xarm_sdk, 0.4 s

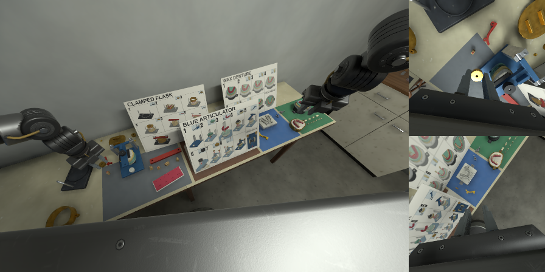R 464 -435 342, 32 -14 -94, -40 -91 0, 26. L 416 449 126, 0 0 -100, 80 -60 0, 25. Base. Camera 121 -7 725, 56 -5 -83, -9 -100 0
right.set_servo_cartesian([464.0, -434.6, 341.9, -179.7, -20.4, -23.9])
right.set_gripper_position(203)
left.set_servo_cartesian([416.5, 449.3, 126.0, 180.0, 0.0, 53.2])
left.set_gripper_position(197)
base.move(0.0, 0.0, 0.0)

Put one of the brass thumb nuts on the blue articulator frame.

right.set_servo_cartesian([464.2, -434.5, 342.0, -179.7, -20.3, -23.9])
left.set_servo_cartesian([479.7, 449.0, 147.6, 180.0, 0.2, 70.0])
left.set_gripper_position(151)
base.move(0.1, 0.0, 0.0)
